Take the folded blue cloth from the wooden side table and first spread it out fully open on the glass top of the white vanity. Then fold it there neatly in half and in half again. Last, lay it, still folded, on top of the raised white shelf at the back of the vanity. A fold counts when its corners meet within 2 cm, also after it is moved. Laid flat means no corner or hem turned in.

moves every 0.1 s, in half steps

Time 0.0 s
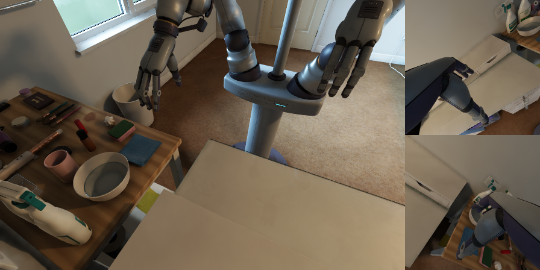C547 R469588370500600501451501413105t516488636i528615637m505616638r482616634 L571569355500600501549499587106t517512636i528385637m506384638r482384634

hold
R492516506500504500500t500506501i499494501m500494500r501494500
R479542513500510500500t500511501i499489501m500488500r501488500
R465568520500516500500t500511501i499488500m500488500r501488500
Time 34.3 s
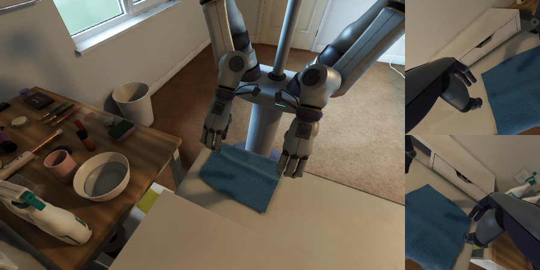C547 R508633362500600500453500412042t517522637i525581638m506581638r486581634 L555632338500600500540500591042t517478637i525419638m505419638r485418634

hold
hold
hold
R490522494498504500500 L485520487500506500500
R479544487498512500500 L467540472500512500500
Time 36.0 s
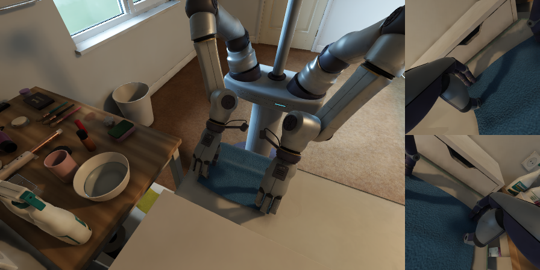C547 R498656349500600499445499416043t516521637i525580638m506581638r486581634 L541656322499600499550502586042t517478637i525419638m506419638r485418634

R479504447500490502500 L488500459500490500500
R479504445500490500500 L486498459500490500500
R481502447498490500500t500502499 L488500463498492500500
R482498455498492502500 L490496469498492500500
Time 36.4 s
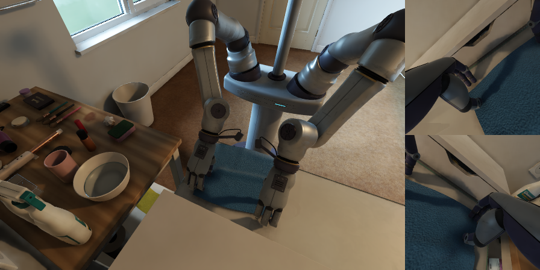C547 R493656338500600499451499413042t516522637i525580638m506581638r486581634 L538656313499600499544501590042t517478637i525419638m506419638r485418634

R491476474 L497474484
R504450502498498500500 L506450508
R520436539t500499501 L522438541
R535440568 L535442570
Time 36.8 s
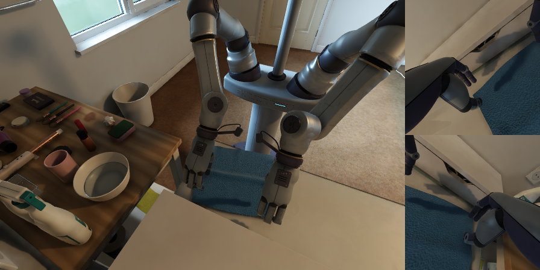C547 R494648338499600499453498412041t517523636i525580638m506581638r486581634 L540647315499600498542502591042t517478637i525419638m505419638r485418634

R542442578 L542442580
R540446580 L540446580
R536452572 L535452570
R527466553 L527466551
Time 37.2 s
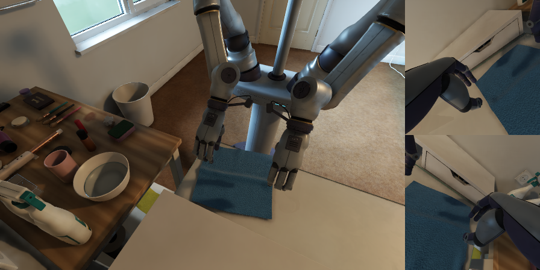C547 R502636355499600498453498412042t516522637i525580638m505581638r486581634 L548635331499600498542503591042t517478637i525419638m506419638r485418634

R515482529 L516482531
R505494510
hold
hold
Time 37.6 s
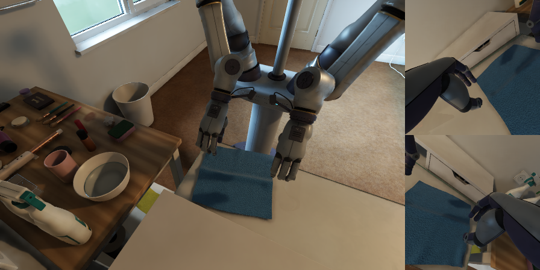C547 R504633359499600498453498412042t516522637i525580638m505581638r486581634 L550633335499600498542502591042t517478637i525419638m506419638r485418634

R493520518500492500500t500504500i500498500m500497500r500497500 L485520483500492500500
R486542539500486500500t500506500i500496500m500494500r500495500 L468542468500484500500
R479560557500480500500t500506500i500496500r500495500 L454562458502480500500
R481568565500476500500t500505500i500496500m500494500r500494500 L452570452500478502500
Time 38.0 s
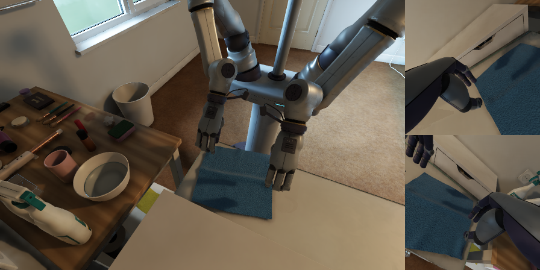C547 R502641366499600498462498408032t517528637i525577638m506576638r486576634 L544641329500600499533501594042t517478637i525419638m505419638r485418634

R483570551502480500500t500504500i500496500 L460570460498482500500
R492560530i500496500 L477562475498488500500
R497550514500496498500t500504499i500498500 L489552487
R498540504t500500499i500498500 L496540496
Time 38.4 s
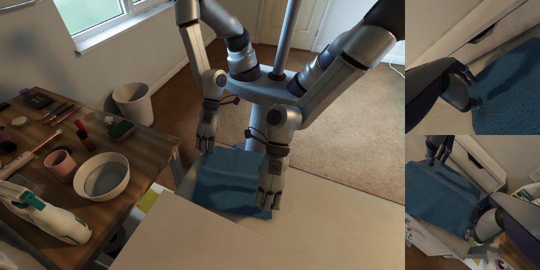C547 R500654374499600498471498404024t517532637i524573638m505572638r486572634 L539655323500600498524502597042t517478637i525419638m505419638r485418634

R498522500t500499500 L500522500
hold
hold
Rt499498501
R502506500 L500508500
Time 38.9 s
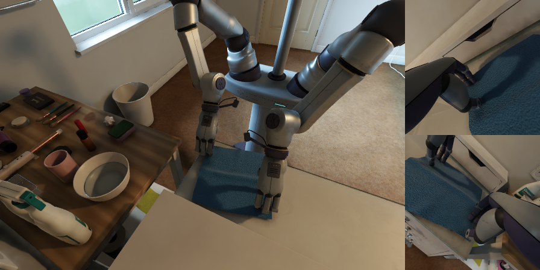C547 R500656374500600498471498404022t517533636i524571638m505571638r486572634 L538657323500600498524502597042t517478637i525419638m506419638r485418634

R504506498500506500500t499497501 L490508492500506500500
R506506496500512500500 L481506481500514500500
R510506495500518502500 L477506473498518500500
R512506495500522500500t501497501 L475504471498520500500t501498501
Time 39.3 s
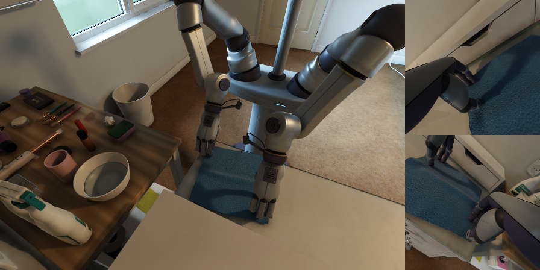C547 R501656373499600498461498408023t515532637i524571638m505572638r486572634 L534657319500600499534501594043t516479637i525419638m505419638r485418634

R512504495500520500500 L475504473500518500500
R508502496500514500500t502497501 L479500479498514500500
R504486496t503498500 L490480492498510502500t501497500
R502464496 L502456506
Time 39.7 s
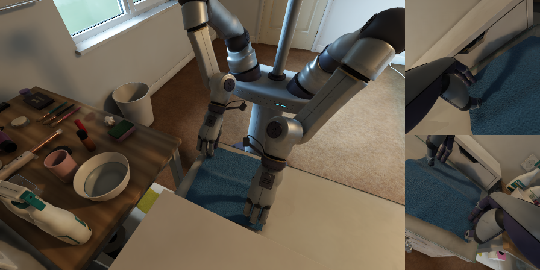C547 R502654372500600499454499411026t517529637i524571638m506572638r486572634 L531654316499600499542501591041t516477638i525419638m506419638r485418634

R497444482t501501500 L522438533t500500499
R494436468 L537438558
R492432456t499502500 L547438568
R490438453 L547444568t500501500
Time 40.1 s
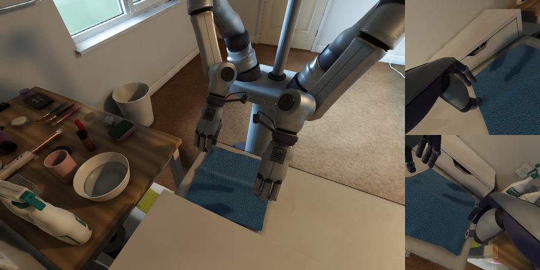C547 R500640364499600499454499411024t517531637i524571638m505572638r486572634 L539640328499600498542502591042t516477637i525419638m505419638r485418634

R490448459 L541452560
R493466472 L530466544
R497482484 L517480525
R498494494 L506494508
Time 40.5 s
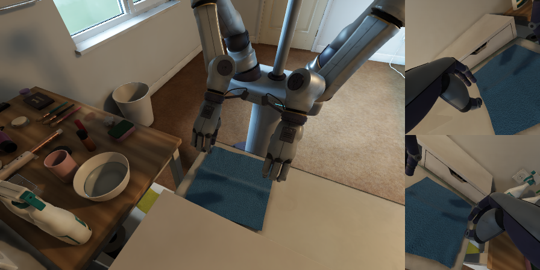C547 R499634359499600499454498411024t516531637i524571638m505572638r486572634 L544634336499600498542502591042t516478637i525419638m505419638r485418634

hold
hold
R496516494t500498500i500502500m500502500r500502500 L498516496500498500500
R495532486500496500500t500492500i501508500m500508500r499508500 L497534490500496500500
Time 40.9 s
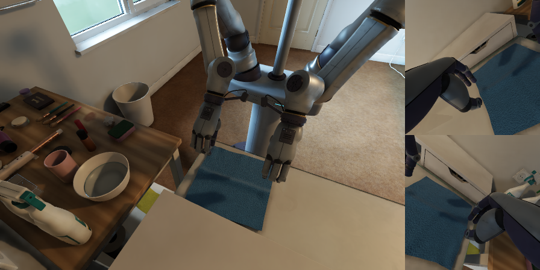C547 R499636358499600499454498411026t516530637i524573638m506573638r486574634 L544636335499600498541502591042t516478637i525419638m506419638r485418634

R491548478500494500500t500491500i501509500m500509500r499509500 L495550486500494500500
R489554473500492500500m500506500 L495558486500492500500
R491558478500494500500 L495560488500492500500
R493552484500496500500 L497554490
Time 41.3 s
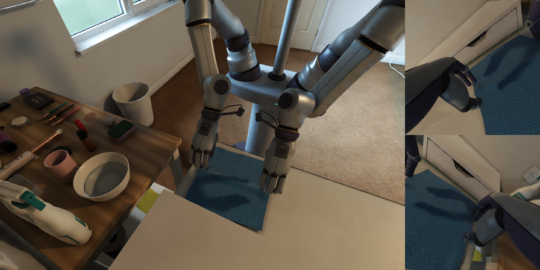C547 R497648353499600499459499409042t516522637i525581638m506581638r485582634 L543648333499600498536502593042t516478637i525419638m506419638r485418634

R495546490 L498546494500498500500
R498536494 L500538498
R500530500 L500530498
R500526500 L500526498
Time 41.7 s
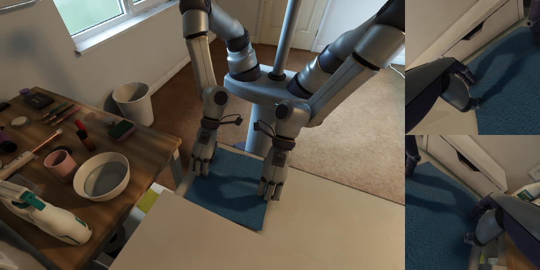C547 R497655352499600499459499409042t516522637i525581638m506581638r485582634 L543656332499600498536502593042t516478637i525419638m505419638r485418634

R500514500 L500516500
R500506500
hold
Rt501501499
Rt500506499i500498500m500497499r500497500 Lt500498500i500504500m500503500r500503500
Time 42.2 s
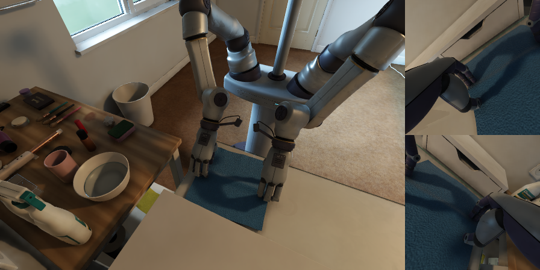C547 R497656352499600499459499409042t516522637i525581638m505581638r485582634 L543656332499600499536501593042t516478637i525419638m505419638r485418634

R502504500t500507500i500496500m500494500r500495500 L500506502t500496500i499506500m500505500r500505500
Rt500504500i500496500r500495500 Li499506500m500505500
Rt500503500i500496500m500495500r500495500 Lt501496500i499506499m500505500r500505500
Rt500503500i500496500m500495500r500495500 Lt501496500i499507499m500505500r500505500
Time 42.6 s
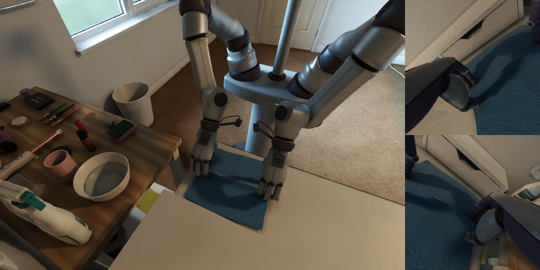C547 R497656352499600499459499409031t516527636i525576638m506574638r486575634 L543657332500600499536501593031t516474636i524427638m506426638r486425634

Rt500503500i500496500m500495500r500495500 Lm500505500r500505500
Rt500503500i500496500m500495500r500495500 L500504500t501497500i500504500m500505500r500505500
Rt500504500i500496500m500495500r500495500 Lt500497500i500503500m500505500r500505500
Ri500496500m500495500r500495500 Lt500496500i500503500m500505500r500505500
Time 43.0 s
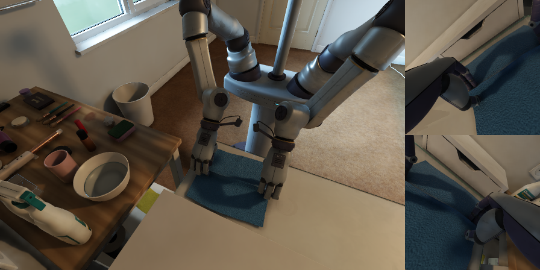C547 R497656352499600499459499409021t516531637i524570638m506567638r487568634 L543657332499600499536502593022t516471636i524433638m506433638r487431634

Rt500504500i500496500m500495500r500495500 Li500504500m500505500r500505500
Rt500504500i500496500m500495500r500495500 Lt500496500m500505500r500505500
Rt500504500i500496500m500495500r500495500 Lt501496500i500504500m500505500r500505500
Rt500504500i500495500m500495500r500495500 Lt501496500i500504500m500505500r500505500
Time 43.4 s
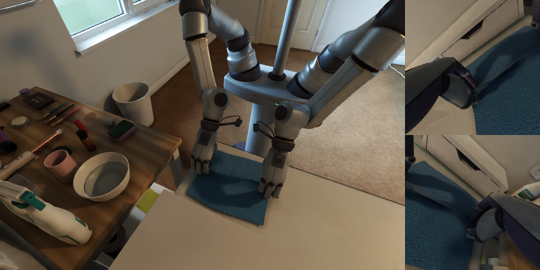C547 R497656352499600499459499409011t516535637i524565638m505561638r487562634 L543657332499600498536502593012t516467636i523438638m505439638r487438634

Rt500504500i500495500m500495500r500494500 Lt501496500i500504500m500505500r500505500
Rt500504500i500495500m500495500r500494500 Lt500496500i500504500m500505500r500505500
Rt500504500i500495500m500495500r500494500 Lt500496500i500504500m500505500r500505500
Rt500505500i500495500m500495500r500495500 Lt500495500i500504500m500505500r500505500
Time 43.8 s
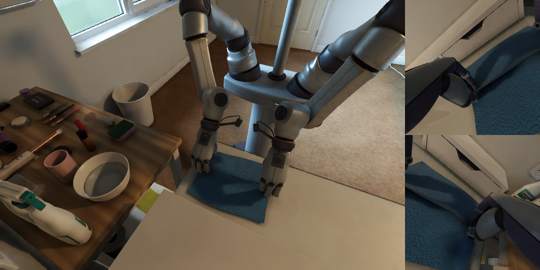C547 R497656352499600499459498409004t516538637i523560638m506556638r488554634 L543656332499600498536502593005t516464637i523442638m505444638r488444634

Rt500506500i499494500 Lt500494500i500504500m500504500r500504500
Rt500502499i499493499 Lt500498500i500505500
Rt500506499i500496499 Lt501491498m500503499
Rt501517495i499491496m500494497 Lt502479494i499510496m500507497
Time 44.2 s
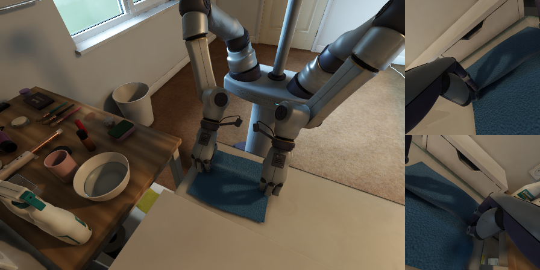C547 R497656352499600499459498409000t517539638i523556638m506554639r488552634 L543656332499600498536502593002t517463638i523444638m506446639r488447634

Rt502527490i499486494m500492496 Lt503469488i499516493m500510495
Rt503533485i499482491m500489494 Lt503467486i499518492m500511494
hold
hold
Rt504531486
